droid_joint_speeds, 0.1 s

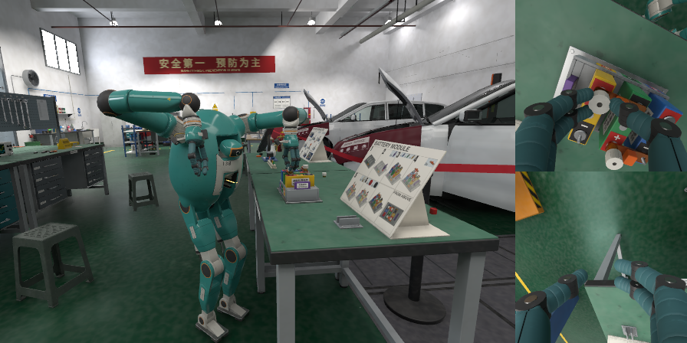R joints 72 112 -54 122 94 -77 -87, 396 -449 205, 28 -16 -95, -46 84 -28, 31, tips 0 -25 146, 12 24 147, -12 24 147. L joints 101 39 -72 90 -84 91 -136, 472 28 148, -1 -1 -100, -88 48 0, 17, tips 0 18 145, 12 -17 146, -12 -17 146. Torso joints 471. Base. Camera 1101 -1073 378, -58 79 -19, 81 59 -3

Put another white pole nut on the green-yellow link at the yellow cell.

[0.00, 0.00, 0.01, 0.00, 0.00, -0.01, 0.01, 0.75, 0.000, 0.000, 0.000, 0.000, 0.000, 0.000, 0.000, 0.000, 0.000, 0.08, 0.04, -0.10, 0.01, 0.08, -0.09, -0.12, 0.85, 0.000, 0.027, 0.006, 0.000, -0.022, 0.006, 0.000, -0.021, 0.006, -0.001, 0.000, 0.000, 0.00]
